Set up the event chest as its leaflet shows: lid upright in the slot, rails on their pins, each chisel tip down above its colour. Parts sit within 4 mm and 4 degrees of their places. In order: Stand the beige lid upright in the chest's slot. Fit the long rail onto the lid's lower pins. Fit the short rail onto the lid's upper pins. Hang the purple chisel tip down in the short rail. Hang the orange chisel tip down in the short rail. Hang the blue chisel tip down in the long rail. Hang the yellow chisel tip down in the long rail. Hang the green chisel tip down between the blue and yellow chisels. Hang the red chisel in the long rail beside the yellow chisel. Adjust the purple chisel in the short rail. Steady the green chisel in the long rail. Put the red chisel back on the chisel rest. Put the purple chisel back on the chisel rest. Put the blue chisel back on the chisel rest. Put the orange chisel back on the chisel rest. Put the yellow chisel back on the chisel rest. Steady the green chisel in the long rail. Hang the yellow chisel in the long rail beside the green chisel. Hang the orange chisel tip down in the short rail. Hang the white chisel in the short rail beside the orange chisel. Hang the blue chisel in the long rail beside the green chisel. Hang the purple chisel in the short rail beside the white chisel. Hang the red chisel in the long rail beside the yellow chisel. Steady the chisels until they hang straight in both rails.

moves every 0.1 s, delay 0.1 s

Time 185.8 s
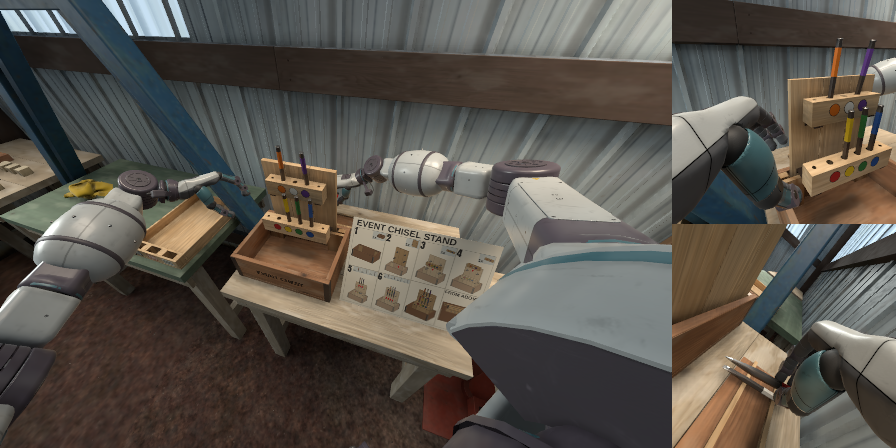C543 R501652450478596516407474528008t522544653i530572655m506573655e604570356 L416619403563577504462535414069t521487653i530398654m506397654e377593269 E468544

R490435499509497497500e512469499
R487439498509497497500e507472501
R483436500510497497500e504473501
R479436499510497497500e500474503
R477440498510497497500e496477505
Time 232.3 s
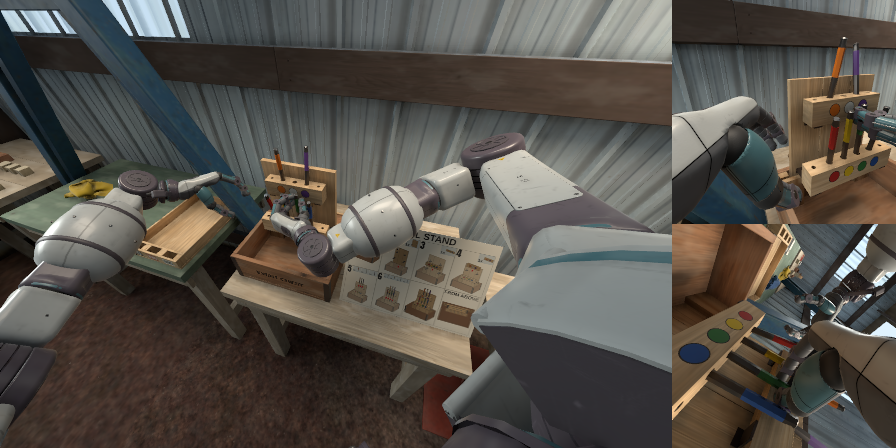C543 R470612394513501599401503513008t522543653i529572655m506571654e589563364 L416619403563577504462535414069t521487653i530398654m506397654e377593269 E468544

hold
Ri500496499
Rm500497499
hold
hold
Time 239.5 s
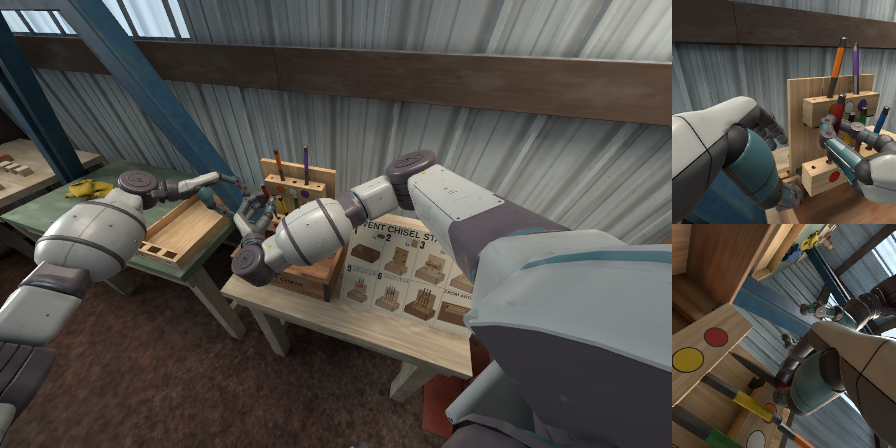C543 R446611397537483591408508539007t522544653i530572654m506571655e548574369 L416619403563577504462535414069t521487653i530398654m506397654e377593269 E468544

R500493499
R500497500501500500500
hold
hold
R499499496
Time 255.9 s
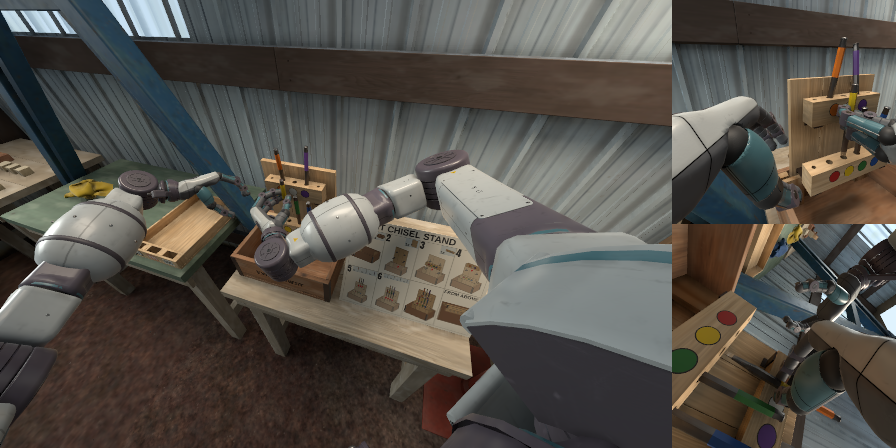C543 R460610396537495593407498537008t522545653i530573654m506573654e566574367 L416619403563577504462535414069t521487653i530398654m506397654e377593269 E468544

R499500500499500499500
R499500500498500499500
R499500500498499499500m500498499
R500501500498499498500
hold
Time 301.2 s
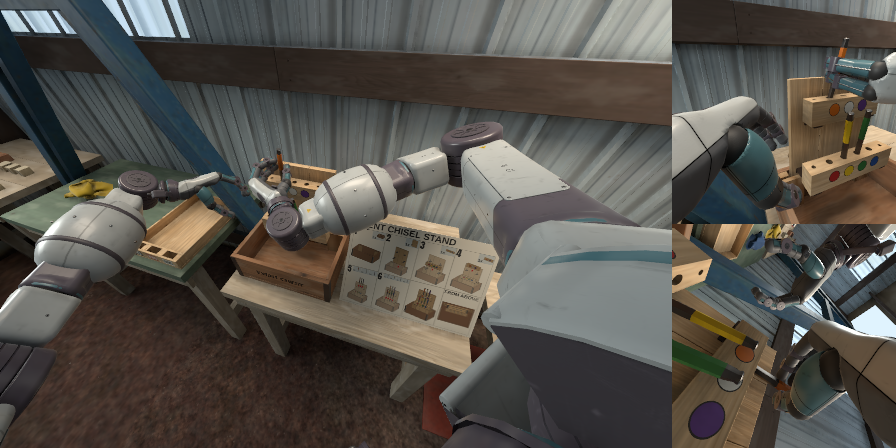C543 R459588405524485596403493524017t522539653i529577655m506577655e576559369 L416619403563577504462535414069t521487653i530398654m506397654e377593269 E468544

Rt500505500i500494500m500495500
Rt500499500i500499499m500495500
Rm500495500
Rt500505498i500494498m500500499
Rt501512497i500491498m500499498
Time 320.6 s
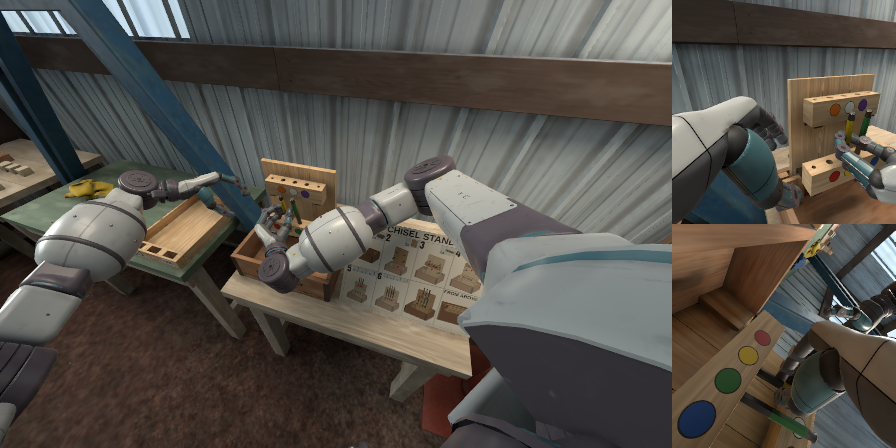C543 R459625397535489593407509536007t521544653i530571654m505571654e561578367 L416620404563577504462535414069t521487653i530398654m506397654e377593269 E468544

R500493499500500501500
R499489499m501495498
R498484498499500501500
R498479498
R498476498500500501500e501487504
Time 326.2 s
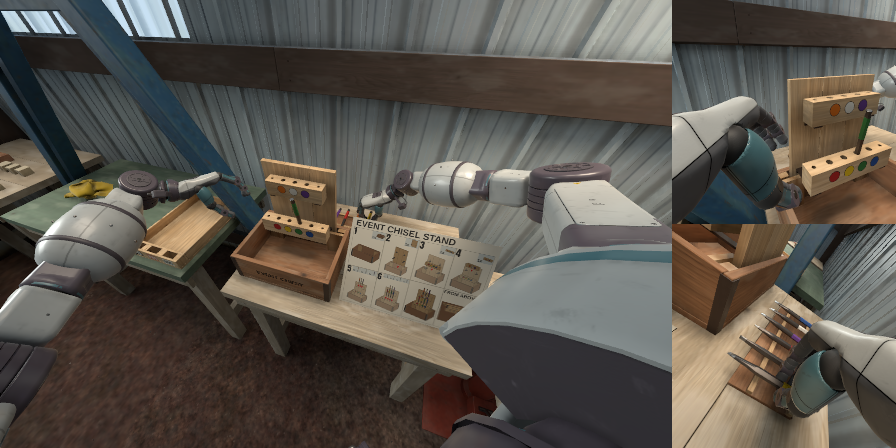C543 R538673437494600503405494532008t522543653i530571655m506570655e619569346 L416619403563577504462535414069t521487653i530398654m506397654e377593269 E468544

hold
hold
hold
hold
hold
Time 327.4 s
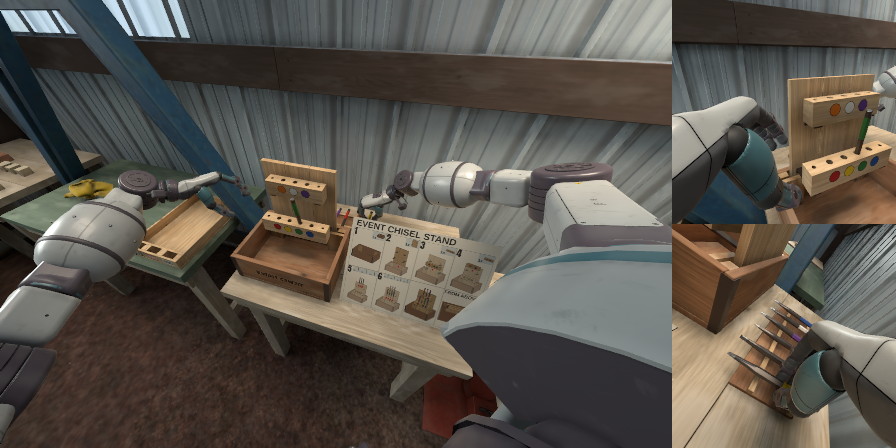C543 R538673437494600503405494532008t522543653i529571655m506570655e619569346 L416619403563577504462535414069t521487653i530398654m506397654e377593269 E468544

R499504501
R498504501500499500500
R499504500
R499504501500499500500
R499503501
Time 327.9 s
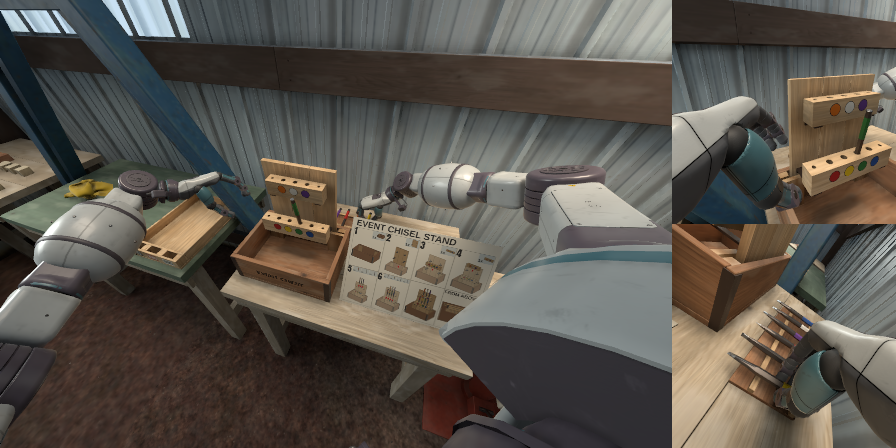C543 R538675437494600503405493530008t522543653i529571655m506570655e618571346 L416619403563577504462535414069t521487653i530398654m506397654e377593269 E468544

R499503500
R500503500
R500502500
R500499500
hold
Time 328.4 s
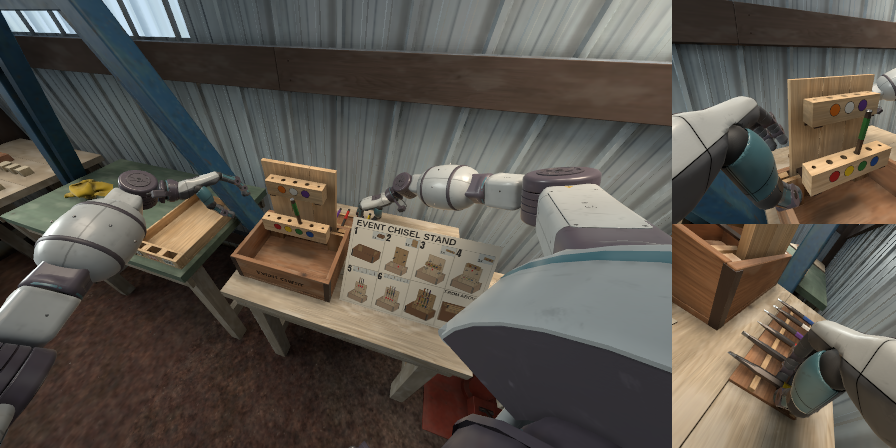C543 R538676438493600503405493530007t522543653i529571655m506570655e617572347 L416619403563577504462535414069t521487653i530398654m506397654e377593269 E468544

hold
hold
hold
hold
R500500499t500507498i500496498m500497498
Rt500502500i500499500m500499500
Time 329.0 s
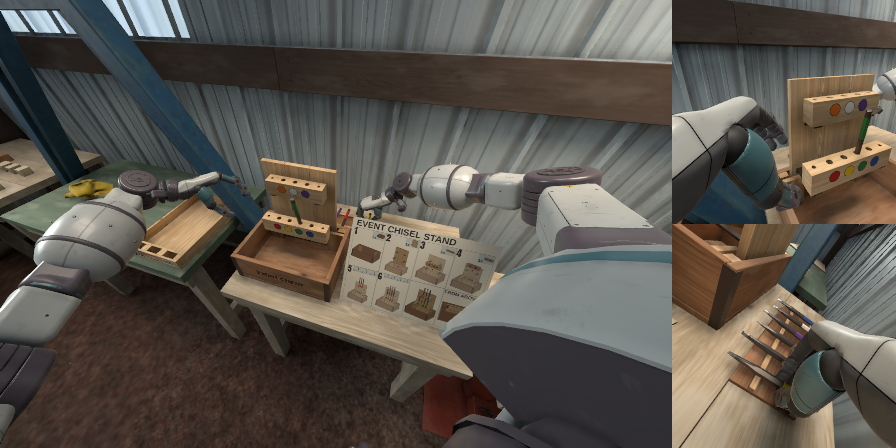C543 R538676437493600503405493530008t522543653i529571655m506570655e617572347 L416619403563577504462535414069t521487653i530398654m506397654e377593269 E468544

R500500500t500499500i500501500m500501500
hold
Ri500501500m500501500
Rt500499500i500501500m500501500
Rt500497500i500503500m500503500
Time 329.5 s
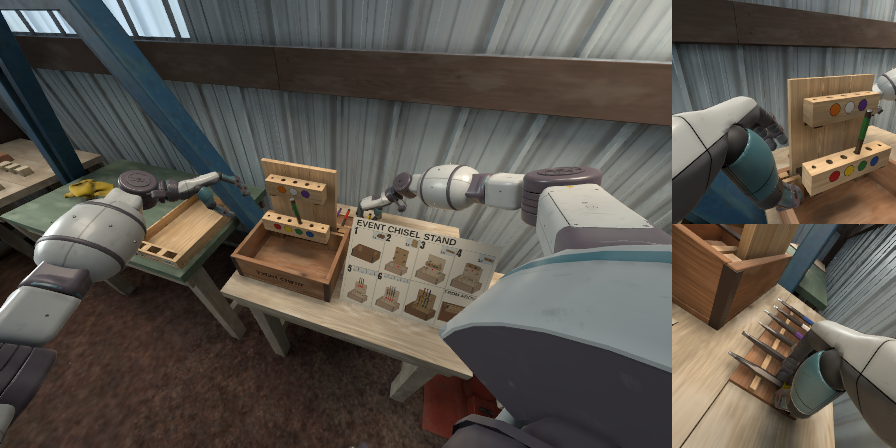C543 R538676437493600503405493530011t522541653i530573655m506572655e617572347 L416619403563577504462535414069t521487653i530398654m506397654e377593269 E468544

Rt500495500i500504500m500504500
Rt500497500
Rt500499500m500502500
hold
R500498500i500501500m500503500
R500494500m500502500
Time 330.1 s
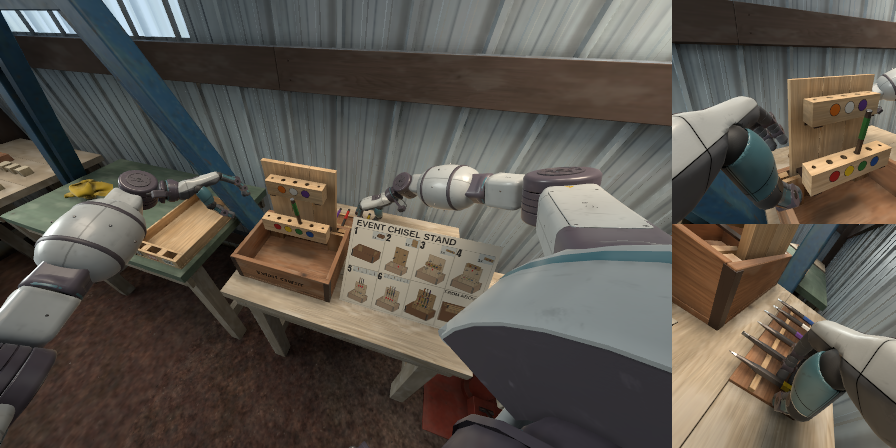C543 R538676437494600503405493530019t521537653i530577655m506577655e618572347 L416619403563577504462535414069t521487653i530398654m506397654e377593269 E468544

R500486500t500501500i500501500
R500478500501500500500
R499466500503500499500
R497456499506500499500i500499500m500499500
R493445500509500498500
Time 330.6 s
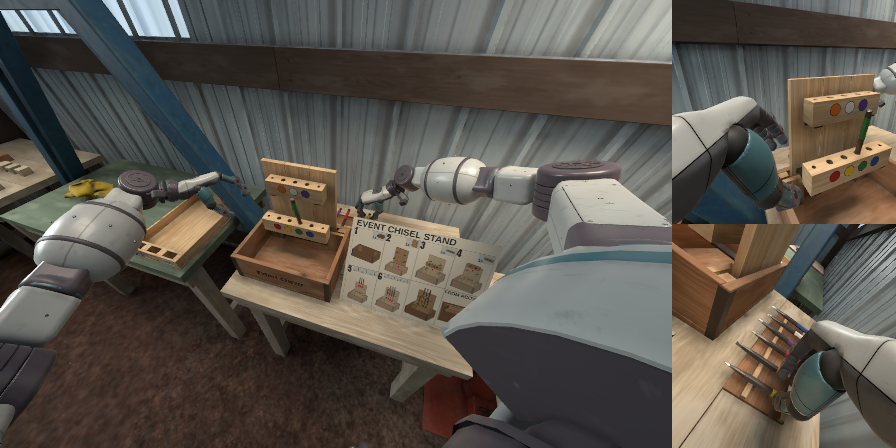C543 R537665437494600506405493529020t522538653i530578655m506578655e621568345 L416619403563577504462535414069t521487653i530398654m506397654e377593269 E468544

R490440500511501497500e519470490
R485438501513501496500
R480438501514502496500
R475441500514502496500
R471441500514502495500
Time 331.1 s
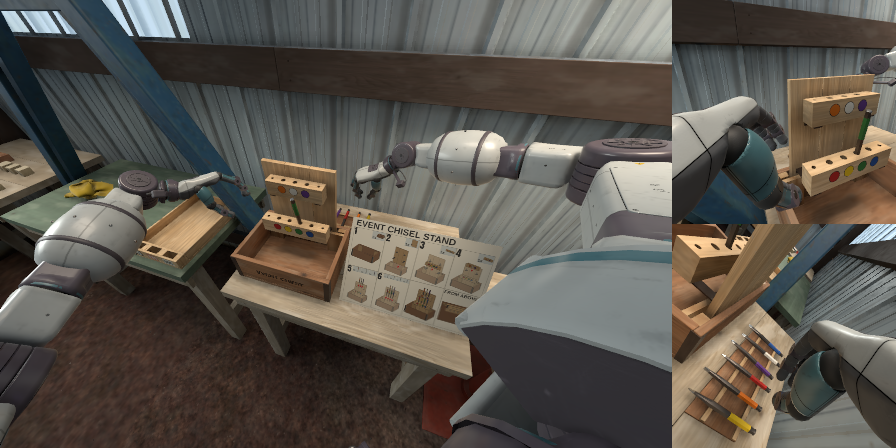C543 R530635439501596527405493530019t521538653i530577655m506577655e629555341 L416619403563577504462535414069t521487653i530398654m506397654e377593269 E468544

R467444499515502495500
R464446498515503495500
R461449494516503495500
R458451491516503494500e484495514
R455454486517504494500e480496517
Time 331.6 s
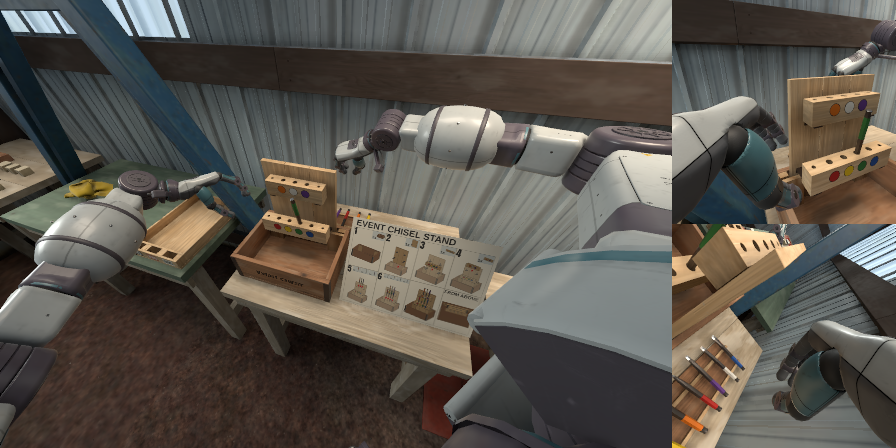C543 R513607438511585551406493532019t521538653i530577655m506577655e628551343 L416619403563577504462535414069t521487653i530398654m506397654e377593269 E468544

R453457482517504494500e474498520
R452462476518503494500
R453465471518503494500
R454472464518503493500
R455476459518502493500e459505524
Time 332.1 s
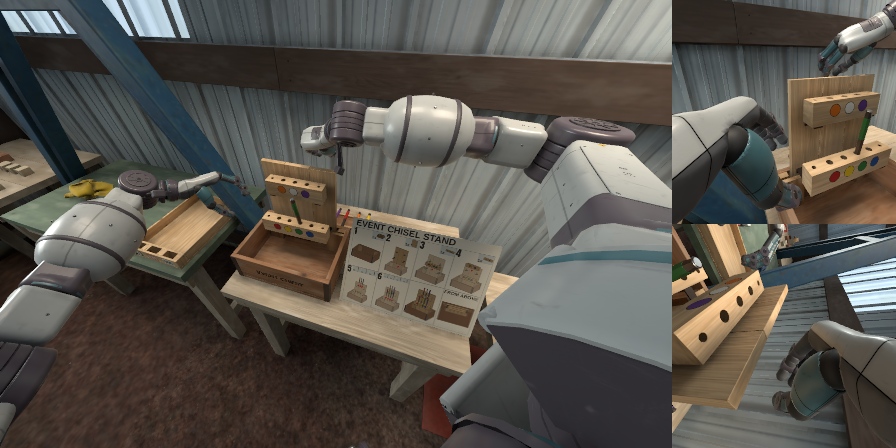C543 R490586428523565572407493536019t521538653i530577655m506577655e614551353 L416619403563577504462535414069t521487653i530398654m506397654e377593269 E468544

R458480454518501493500e458504522
R462484450518500492500e456505520
R467490445518499492500e456508518
R472497442517498491500e456510516
R478508442516497491500e459514513
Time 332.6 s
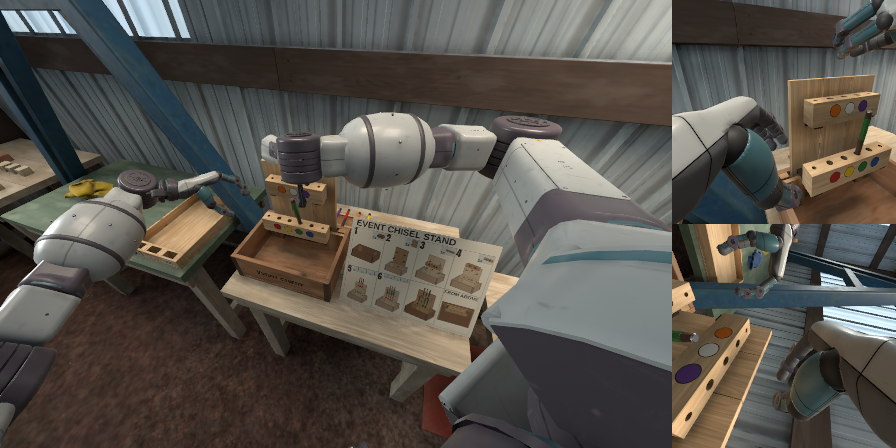C543 R471576404529536589406493534019t521538653i530577655m506577655e594553364 L416619403563577504462535414069t521487653i530398654m506397654e377593269 E468544

R482515446516496491500e463516509
R488530453515495491500e471521505
R494541462514494491500e480525502
R500552475512494491500e491528498
R504559487511495492500e499528495
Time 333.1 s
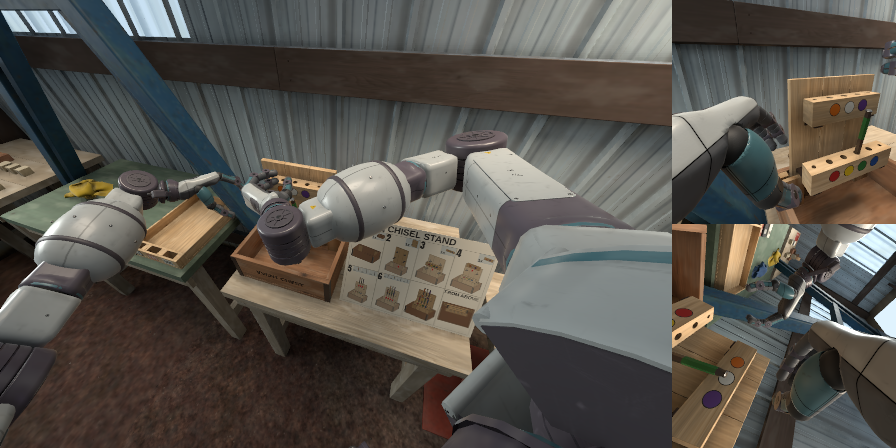C543 R464587381524508597403499524019t521538653i530577655m506577655e578562368 L416619403563577504462535414069t521487653i530398654m506397654e377593269 E468544

R506563498510495494500e505526492
R507565504508495495500e508524491
R508560509507495496500e509521492
R507550511505496496500e507516494
R505536510503497497500e505511496
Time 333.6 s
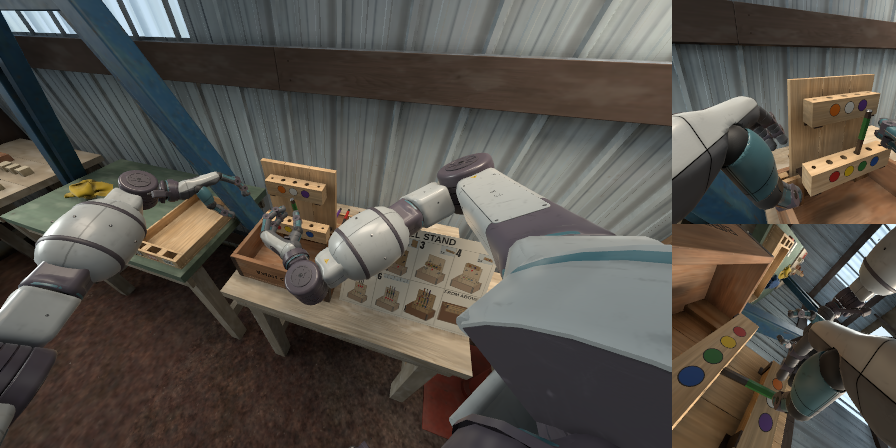C543 R466616381516491598401505516019t521538653i530577655m506577655e579575364 L416619403563577504462535414069t521487653i530398654m506397654e377593269 E468544

R503523507e503506497
R502511503
R501504501500500500500
hold
R500500500
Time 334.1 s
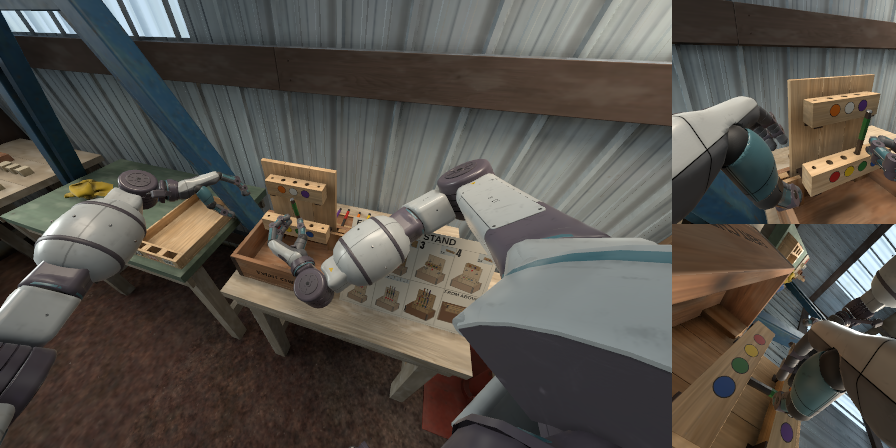C543 R468625384514488598401507515019t521538653i530577655m506577655e581579363 L416619403563577504462535414069t521487653i530398654m506397654e377593269 E468544

hold
hold
hold
R500499501
hold
hold
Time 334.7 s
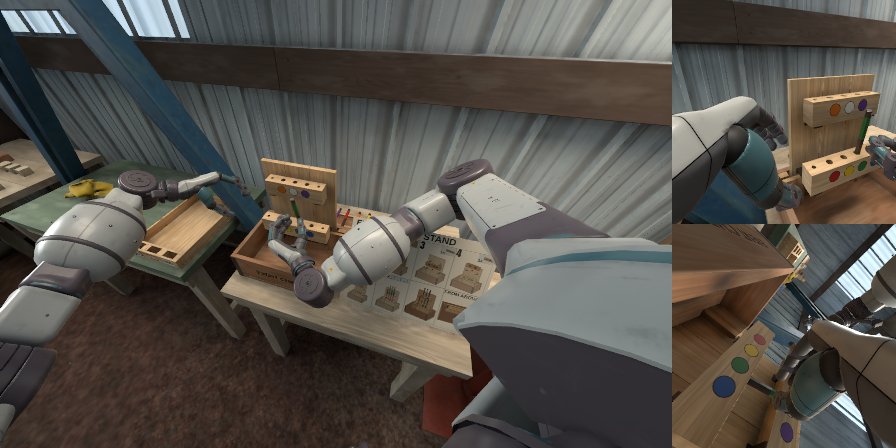C543 R468624384514488598401507515019t521538653i530577655m506577655e581578363 L416619403563577504462535414069t521487653i530398654m506397654e377593269 E468544

hold
R500500502
R501500505
R501501510501500500500
R502501512
R502500514
R502498513500501499500
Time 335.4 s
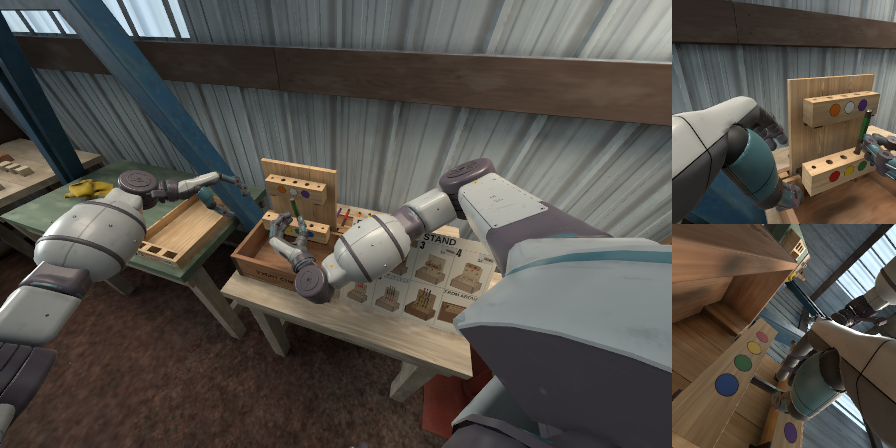C543 R468625387514488598401507515019t521538653i530577655m506577655e582578363 L416619403563577504462535414069t521487653i530398654m506397654e377593269 E468544

R501498511
R501499507500500500500
R501500504
hold
hold
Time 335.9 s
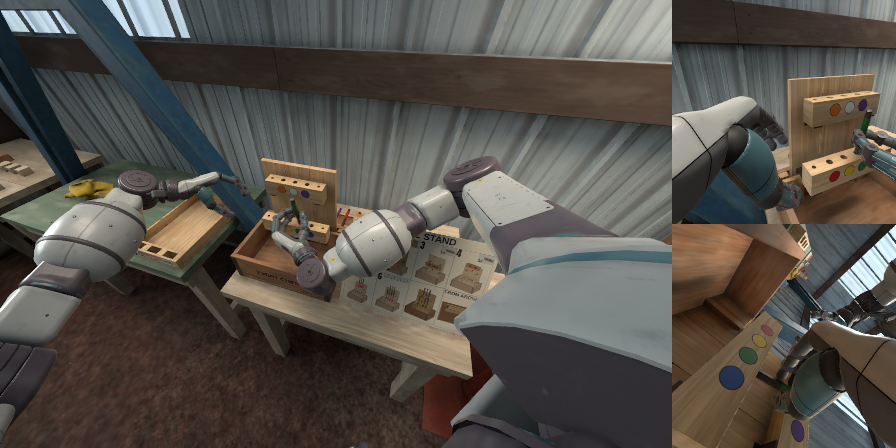C543 R469624392515487598401507516019t521538653i530577655m506577655e584576363 L416619403563577504462535414069t521487653i530398654m506397654e377593269 E468544

Rt500501500i500498500m500497500
Rt500504500i500494500m500494500
Rm500494500
Rt500504500i500494499m500494499
Rt500501500i500494499m500494499
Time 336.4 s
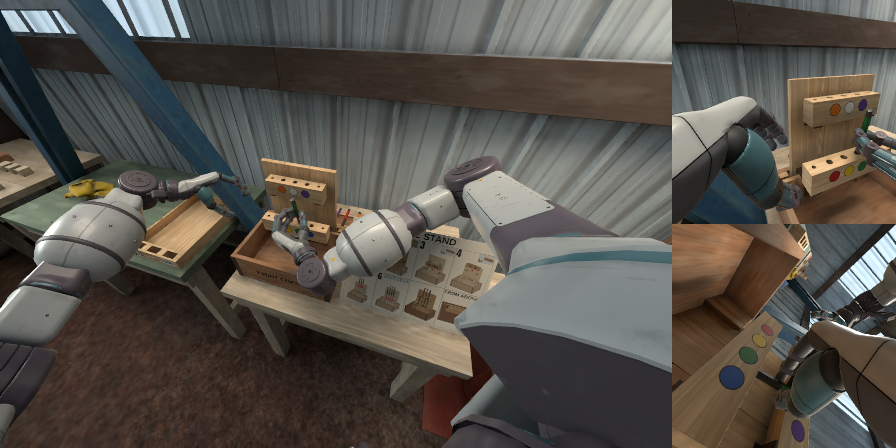C543 R469624392514487598401507515010t522541653i530572655m506572655e584576363 L416619403563577504462535414069t521487653i530398654m506397654e377593269 E468544

Rt500502499i500498499m500499499
Rt500507498i500497499m500499499
Rt501511497i500496498m500499499
Rt501511497i500494498m500497499
R500499500
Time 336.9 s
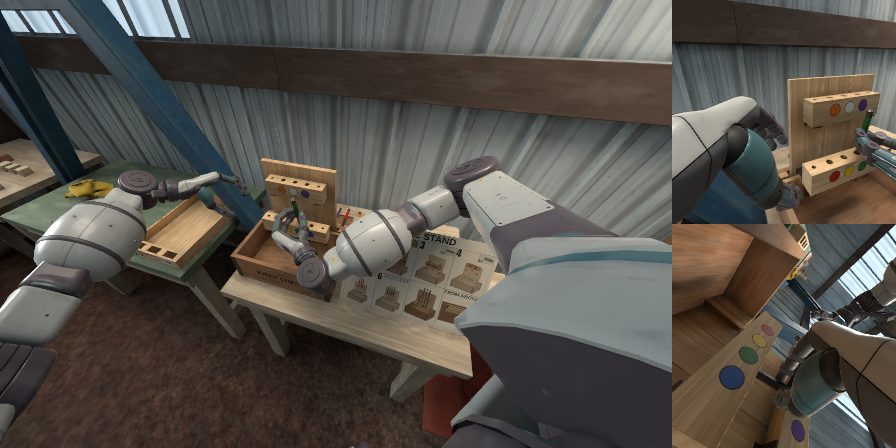C543 R469624392514487598401507515008t522542653i530570654m505570655e584576363 L416619403563577504462535414069t521487653i530398654m506397654e377593269 E468544

R500498500499500501500i500493498m501496498
R501496501497500502500
R501495502496500503500e504493501
R502494502496500503500
R503494502496500503500
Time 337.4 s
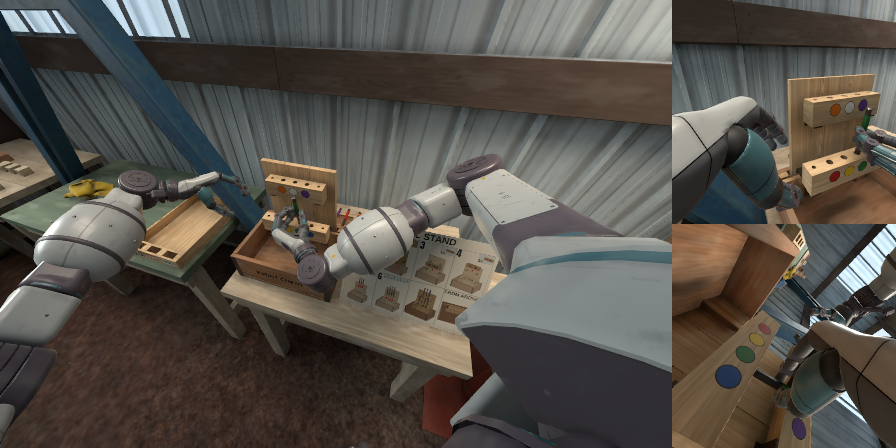C543 R469623392515492599401505515007t522542653i530570655m506570654e585575363 L416619403563577504462535414069t521487653i530398654m506397654e377593269 E468544

R503494503496500503500
R502494503496500503500
R500496502497500502500
R500498501
hold
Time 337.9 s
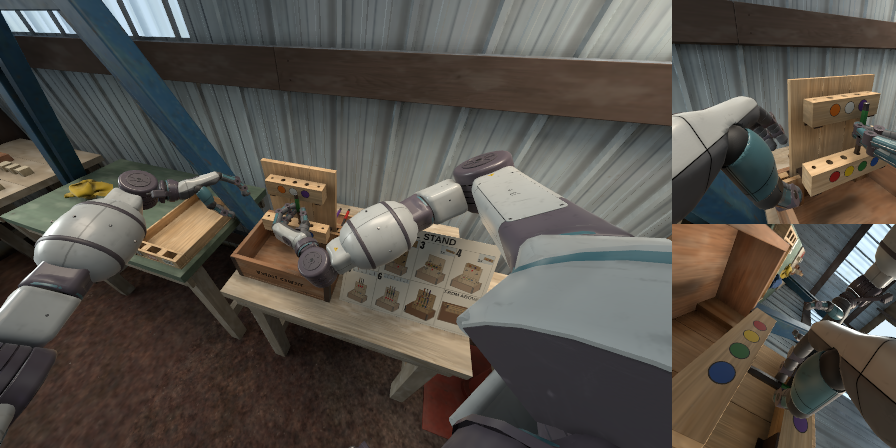C543 R470621393515499599401501515007t522542653i530570655m506570654e588573362 L416619403563577504462535414069t521487653i530398654m506397654e377593269 E468544

hold
hold
hold
R501500500
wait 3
R500501499t500509498i499494498m500497499
R499503499t500508498i499495498
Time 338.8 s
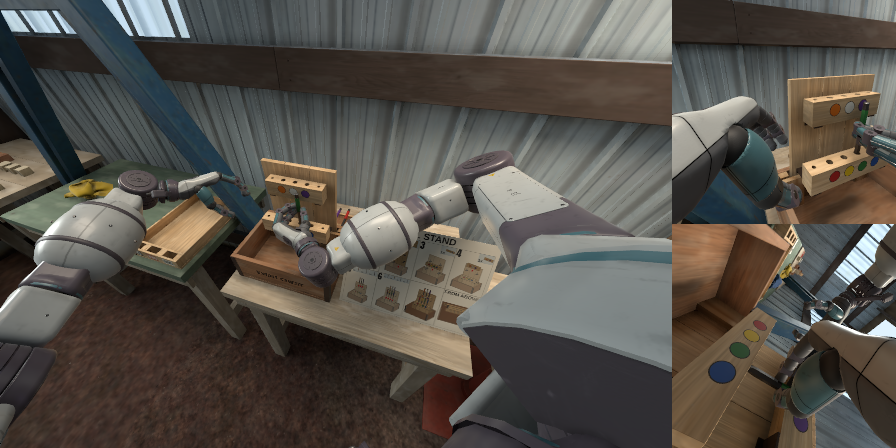C543 R470621393515499599401501515007t522542653i530570655m506570654e588573362 L416619403563577504462535414069t521487653i530398654m506397654e377593269 E468544

R499504500499500500500m500498499
R499504500t500507498
R499503500499500499500
R499503499
hold
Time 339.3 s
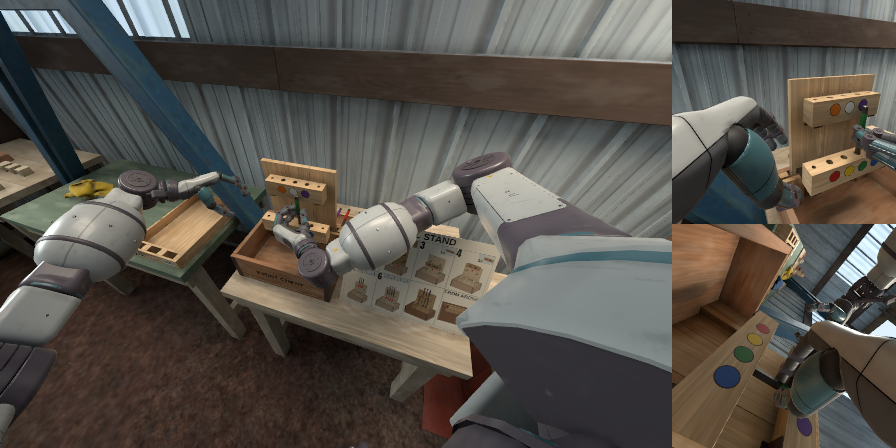C543 R470623393515500599401502515008t522542653i529570654m506570654e587574362 L416619403563577504462535414069t521487653i530398654m506397654e377593269 E468544

hold
R500500500
hold
Ri500496499
R500501500
R500503500
R500503500
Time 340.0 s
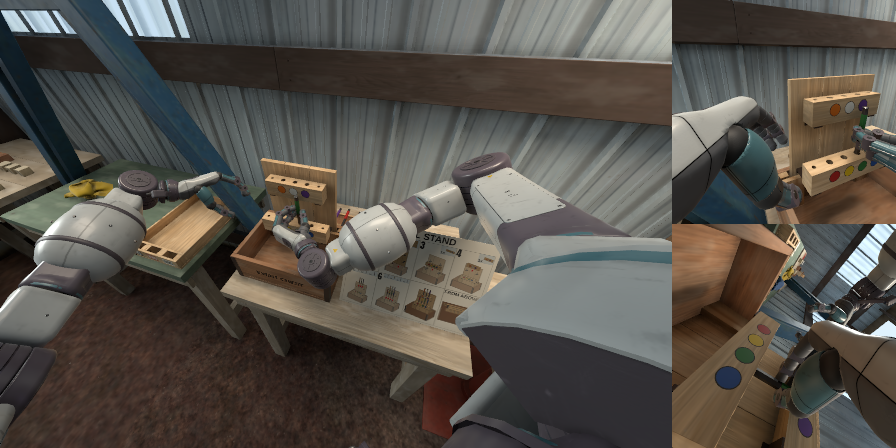C543 R470623393515500599401502515008t522542653i530571655m506570654e587574362 L416619403563577504462535414069t521487653i530398654m506397654e377593269 E468544

R500502500
R500502500
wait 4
R500500499
R500498499
hold
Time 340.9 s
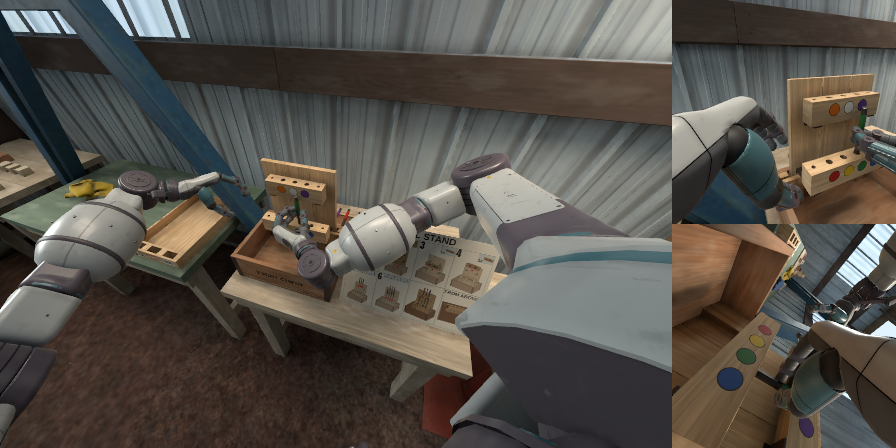C543 R470624393515500599401502515008t521542653i530571655m506571654e587574362 L416619403563577504462535414069t521487653i530398654m506397654e377593269 E468544

R500500500
hold
R500500500
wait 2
Rt501503499i500497499m500499500
Rt501500500i500499500m500499500
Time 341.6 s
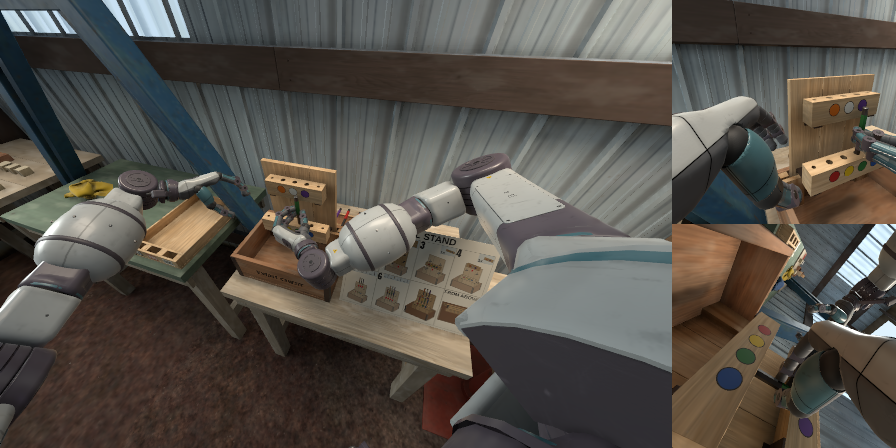C543 R470624393515500599401502515008t521542653i530571655m506571654e587574362 L416619403563577504462535414069t521487653i530398654m506397654e377593269 E468544

Rt500499500i500501500m500501500
Ri500501500
Rt500499500i500502500m500502500
Rm500502500
Rt500495500i500505500m500505500
Ri500507500m500507500
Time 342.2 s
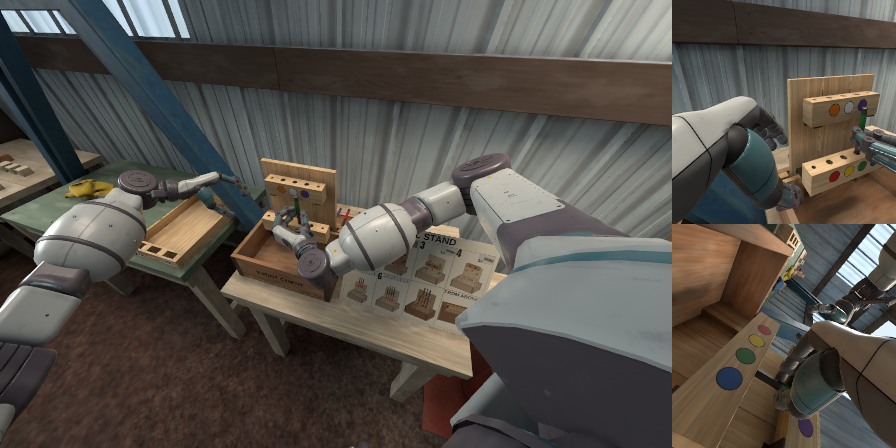C543 R470624393515500599401502515012t521540653i530573655m506573655e587574362 L416619403563577504462535414069t521487653i530398654m506397654e377593269 E468544

Rt500497500
Ri500503500
Rt500501500
hold
R500500499
R500500497
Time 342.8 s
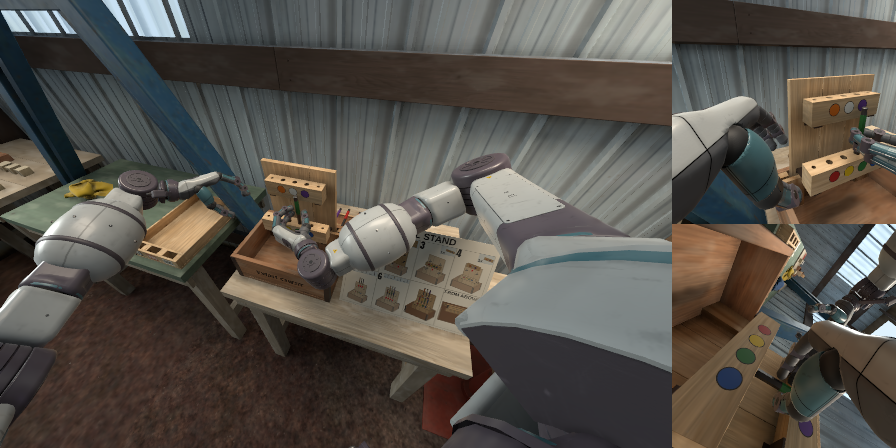C543 R470624393515500599401502515023t521537653i530580655m506580655e587574362 L416619403563577504462535414069t521487653i530398654m506397654e377593269 E468544

R499500492e495500502
R498500485
R496500480
R496499478
R497500480
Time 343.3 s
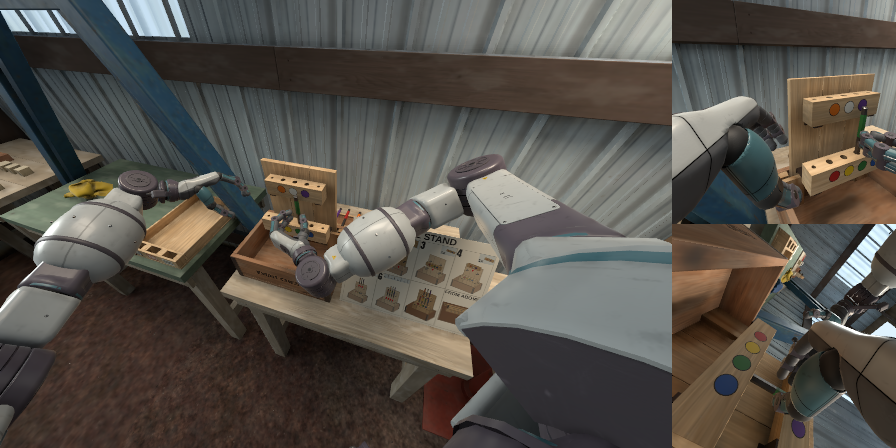C543 R469623386515500599401502515022t521537653i530580655m506580655e585575362 L416619403563577504462535414069t521487653i530398654m506397654e377593269 E468544

R498501484500501500500
R498500490
R499499495
R500500499
hold
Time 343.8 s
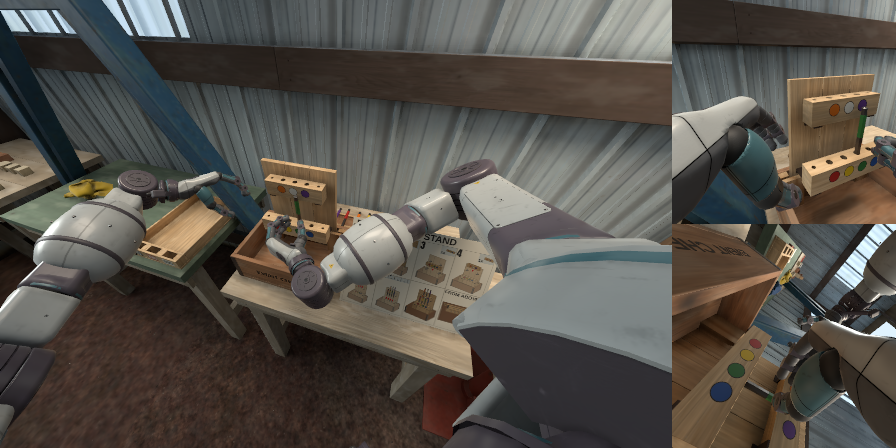C543 R468623380515500599401502515022t521537653i530580655m506580655e582578362 L416619403563577504462535414069t521487653i530398654m506397654e377593269 E468544

hold
R500494500498502501500t500501500i500498500m500499500
R500487500495504502500t500504499i500496499m500498499e497492503
R497474502490506504500t500501500i500498500m500498500e496486505
R494462505486508505500t500501500i500498500m500499500e495481507
R491450509482509507500t500504499i500497499m500499499e495477508
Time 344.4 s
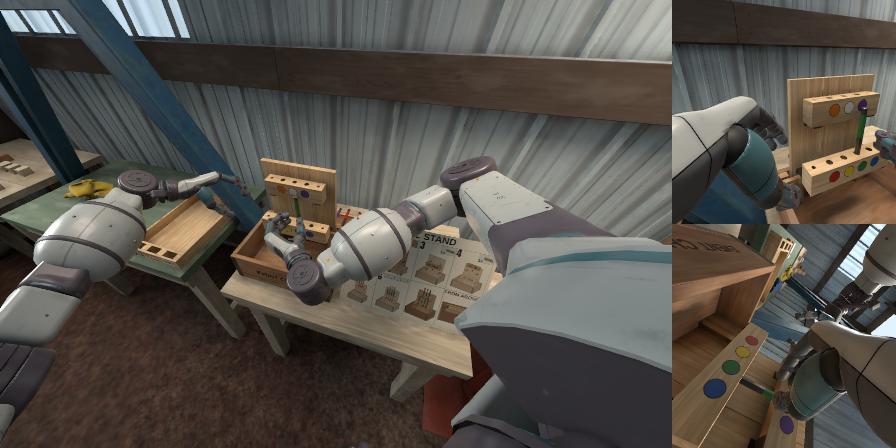C543 R468619381520507598402501520018t522539653i530577654m506578654e581576363 L416619403563577504462535414069t521487653i530398654m506397654e377593269 E468544

R489442514480508508500t500499500i500499500m500499500e495470509
R488438521478507509500t500499500i500502500e499466508
R489440527478506509500t500498501e503465505
R492444533477504510500i500501500e511467502
R498450538477502511500e519470498
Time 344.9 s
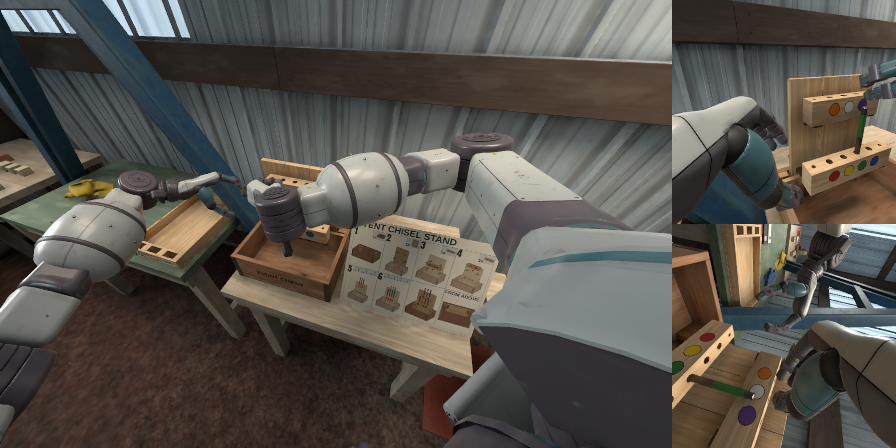C543 R463592389529543586406497533018t521539653i530577654m506577654e580561367 L416619403563577504462535414069t521487653i530398654m506397654e377593269 E468544

R508463542476501512500
R518472547476500512500
R529487549477500512500
R537500548478499512500
R544513545479498512500e548499478
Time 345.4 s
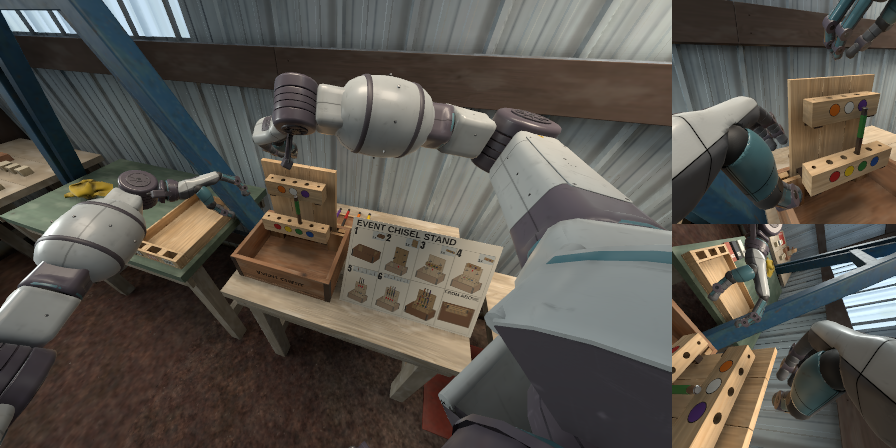C543 R467576409519578560408493538018t521539653i530577654m506577654e594550364 L416619403563577504462535414069t521487653i530398654m506397654e377593269 E468544

R548521542481498511500e546500477
R550529537484498510500e542503476
R550535532486498508500e537505477
R550538527488498507500
R550541523489498506500
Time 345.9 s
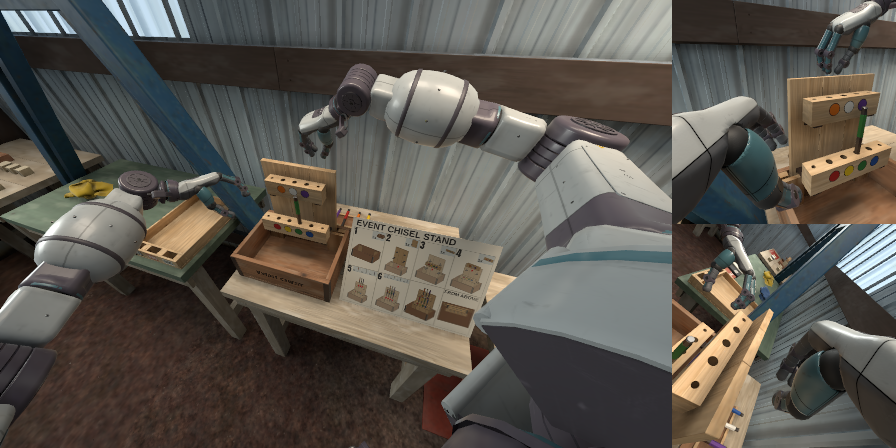C543 R490587427501594533408488538018t521539653i530577654m506577654e614551353 L416619403563577504462535414069t521487653i530398654m506397654e377593269 E468544

R549543519491498506500
R547543516492498505500
R546546512493498504500
R544547510494498504500
R543549508495498504500
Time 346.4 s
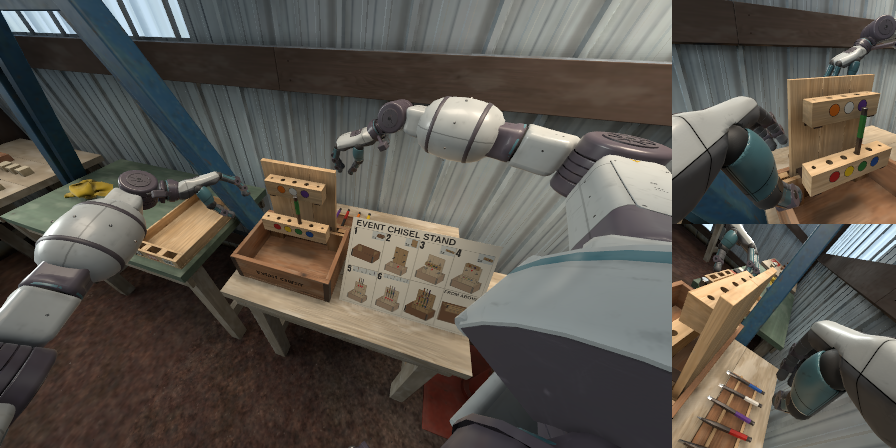C543 R513608435491598517408485536018t521539653i530577654m506577654e626555344 L416619403563577504462535414069t521487653i530398654m506397654e377593269 E468544

R541550506496498504500
R539553505496498503500e507507493
R535555504497498503500
R529557503498498504500
R524557502499498505500
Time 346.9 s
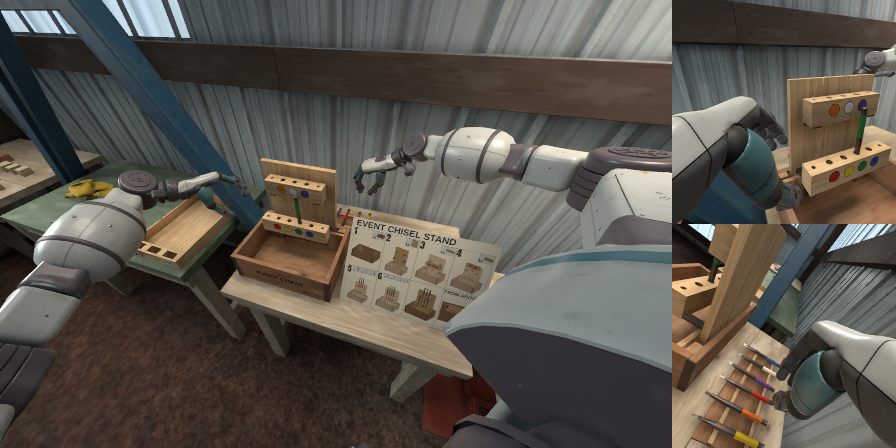C543 R534634438484598510408481534018t521539653i530577654m506577654e631558339 L416619403563577504462535414069t521487653i530398654m506397654e377593269 E468544

R517558501499499504500
R510556501500499503500
R503546501501500503500e488523504
R500537501
R499523501
